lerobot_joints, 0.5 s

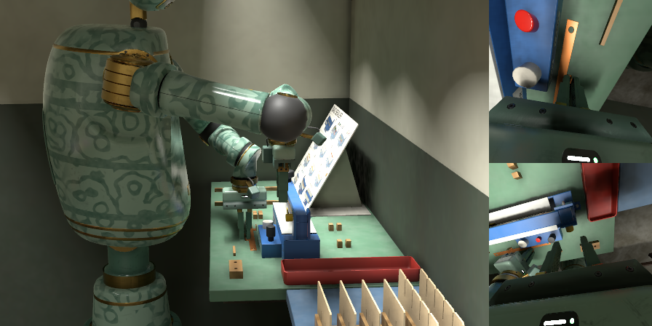R joints 83 24 -92 114 -136 107 -124, 366 -57 988, -1 0 -100, -1 -100 0, 38. L joints 42 37 -80 121 79 -111 25, 286 130 836, 0 1 -100, -100 0 0, 6. Torso joints 391. Base. Camera 208 -1718 1425, 4 98 -21, 100 -5 -1
{"right_j1.pos": 83.2, "right_j2.pos": 24.3, "right_j3.pos": -91.9, "right_j4.pos": 114.1, "right_j5.pos": -136.1, "right_j6.pos": 107.3, "right_j7.pos": -123.6, "right_grip.pos": 34, "left_j1.pos": 41.6, "left_j2.pos": 37.3, "left_j3.pos": -79.5, "left_j4.pos": 121.0, "left_j5.pos": 78.7, "left_j6.pos": -110.9, "left_j7.pos": 25.3, "left_grip.pos": 5, "t1.pos": 391.0, "forward.pos": 0.0, "left.pos": 0.0, "turn_left.pos": 0.0}

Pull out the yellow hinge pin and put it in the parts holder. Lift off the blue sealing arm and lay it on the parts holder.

{"right_j1.pos": 83.2, "right_j2.pos": 24.3, "right_j3.pos": -91.9, "right_j4.pos": 114.1, "right_j5.pos": -136.1, "right_j6.pos": 107.3, "right_j7.pos": -123.6, "right_grip.pos": 34, "left_j1.pos": 43.2, "left_j2.pos": 37.7, "left_j3.pos": -79.5, "left_j4.pos": 122.9, "left_j5.pos": 81.4, "left_j6.pos": -113.1, "left_j7.pos": 27.6, "left_grip.pos": 12, "t1.pos": 390.9, "forward.pos": 0.2, "left.pos": 0.0, "turn_left.pos": 0.0}
